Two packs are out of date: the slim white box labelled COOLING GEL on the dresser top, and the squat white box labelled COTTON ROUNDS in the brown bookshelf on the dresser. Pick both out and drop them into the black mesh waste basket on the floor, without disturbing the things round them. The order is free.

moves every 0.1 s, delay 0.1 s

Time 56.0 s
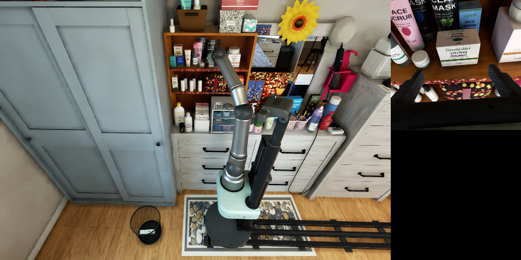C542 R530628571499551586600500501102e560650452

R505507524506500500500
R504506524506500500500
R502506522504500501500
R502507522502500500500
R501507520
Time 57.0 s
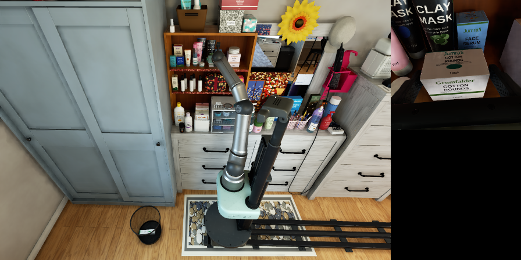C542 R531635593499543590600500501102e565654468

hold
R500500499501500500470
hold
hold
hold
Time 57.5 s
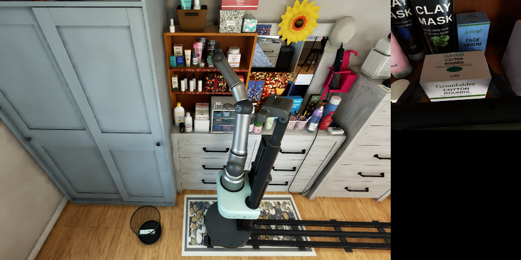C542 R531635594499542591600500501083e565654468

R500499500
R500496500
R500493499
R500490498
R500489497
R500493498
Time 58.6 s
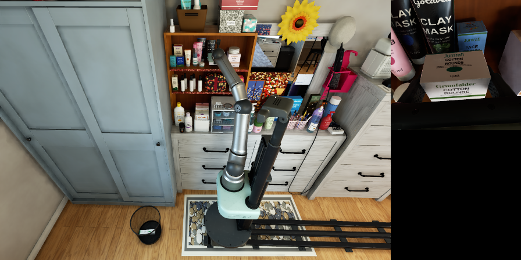C542 R531631593499542591600500501083e564654470

R500496467
R500498467
R500499468
R498498468500501501500
R489504470502507503500
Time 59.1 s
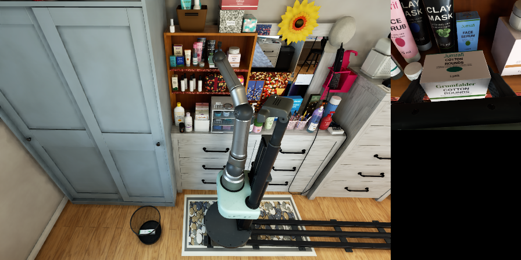C542 R532630577499541591600500501083e559649449

R477510468506512504500e470502458
R465517468511510502500e473504453
R461522470514504500500e479507452
R460529474515496497500e484509454
R460535477513490496500
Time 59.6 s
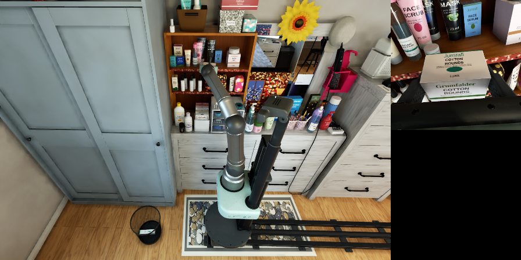C542 R518637560509527596599505489083e545650424

R463542478508486496500
R466548478504484497500
R471551478499485499500
R474553478495486499500
R477554478492486499500
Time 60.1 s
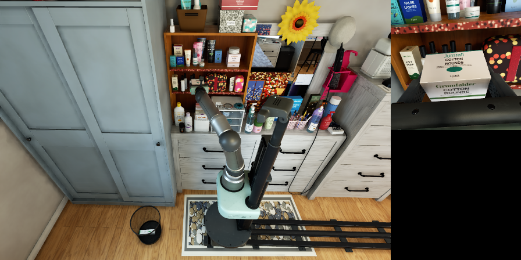C542 R499661547486514598599500514083e538657404

R478555477490486499500
R479556476489487499500
R480557476488487498500
R481557475488486497500
R481557474488486497500
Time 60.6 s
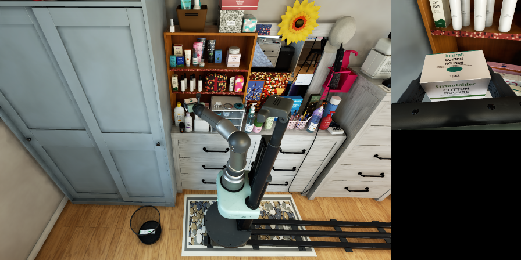C542 R487692533463532587592503539083e549655403

R482556472489486496500
R483556471489485495500
R483555470490484494500
R484555469491484494500
R484554468491483494500e500494533
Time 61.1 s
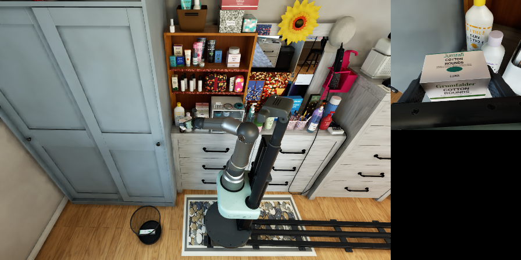C542 R477723517445552565578505562083e559651415

R485554467492483493500e496495537
R485555467493483492500e489496539
R484553466494482492500
R485553467494482493500
R484553467495483493500
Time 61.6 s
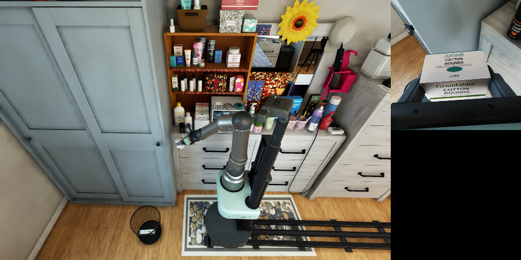C542 R469753499436568537555506583083e554649435

R483552467497483492500
R483552467498482492500
R483551469498483493500
R482549471498484493500e446522524
R480549471499485494500e440525510
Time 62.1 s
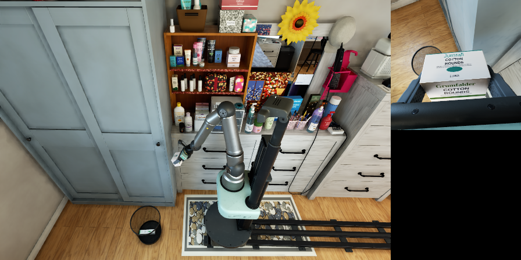C542 R460782481439578512526506596083e537656465

R479550471500485494500e437529501
R477550474501486495500e437533493
R475549475501487496500e438536485
R473548477501488496500e444539484
R470548480501489497500
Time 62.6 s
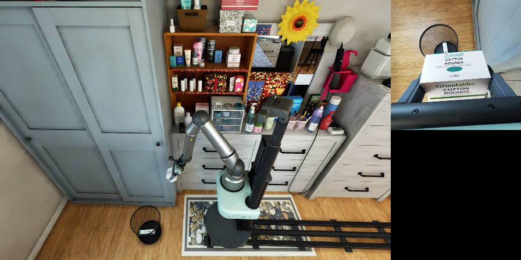C542 R448810466446584496499504600083e502673464

R468547482501491498500
R466547484501492499500
R465546485501493499500
R463545487500494500500
R462545488500496501500
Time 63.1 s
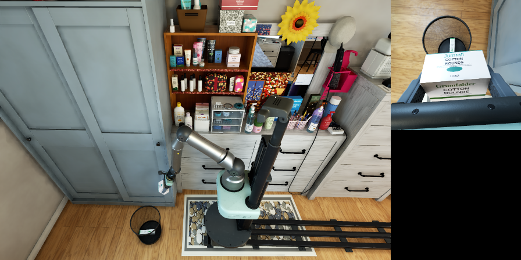C542 R430837455452587488481503598083e480698460

R462545490501497502500e479551497
R462545490501498502500
R463545490500499502500
R464546489500500502500
R465547489500500503500
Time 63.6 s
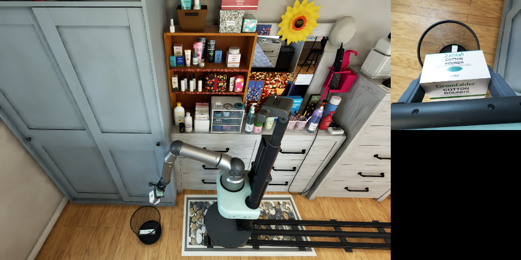C542 R410863449451586486475502597083e469727458

R468549488500501503500
R472550486500502503500
R477551484500503503500
R481552482499503503500
R487549480499503503500
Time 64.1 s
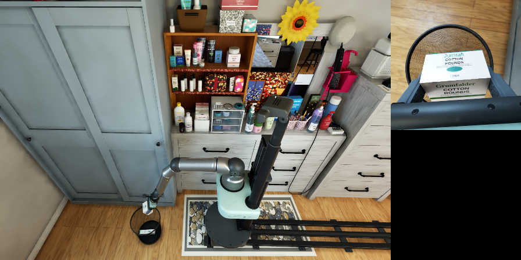C542 R394892441447584487476500597083e468763452

R493544481500503502500
R497533484500503502500
R499521491
R499509496500502501500
hold
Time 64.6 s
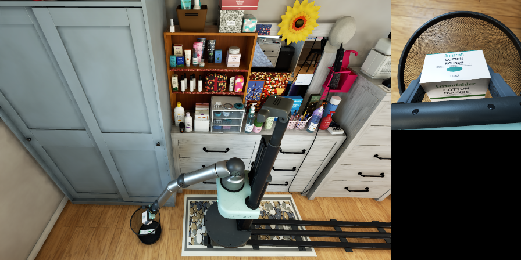C542 R391913431444582489480500598083e479793443

hold
R499500501
hold
hold
R500499500500500500528
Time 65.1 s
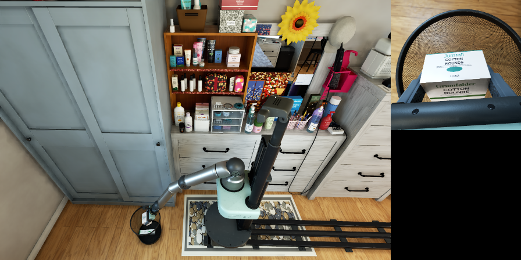C542 R391914431444582490481500598083e480795443

hold
hold
hold
R500499499
R504491498
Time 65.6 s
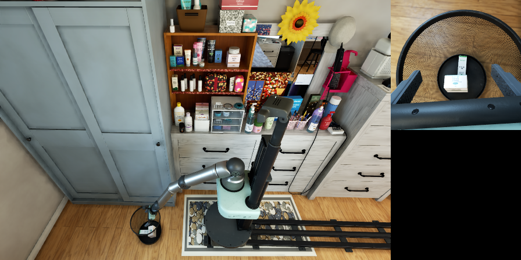C542 R391914431444582490481500598110e479794443

R509481500
R512471503500500500500
R516465503
R518460502
R520459501
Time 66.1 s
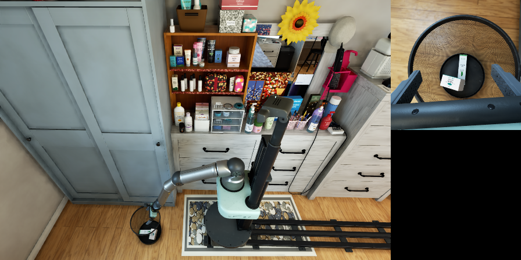C542 R396902431444582489481500598110e469773436

R520459500
R519460499e495454484
R515466499
R512474499
R507485500
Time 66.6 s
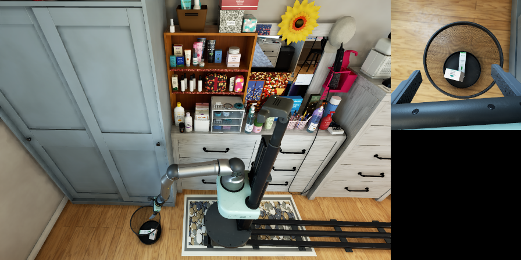C542 R407880432444582489481500598110e465746429

hold
R500500499
hold
hold
hold
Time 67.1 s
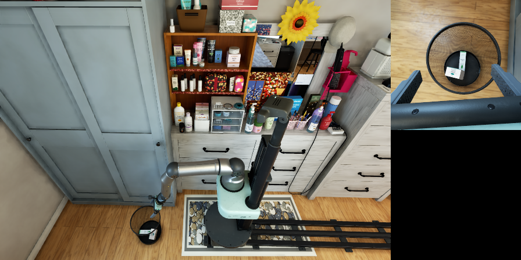C542 R408876432444582489481500598110e465741428

hold
hold
hold
hold
hold
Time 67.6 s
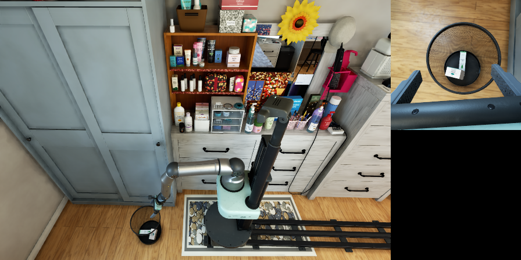C542 R408876432444582489481500598110e465741429

done
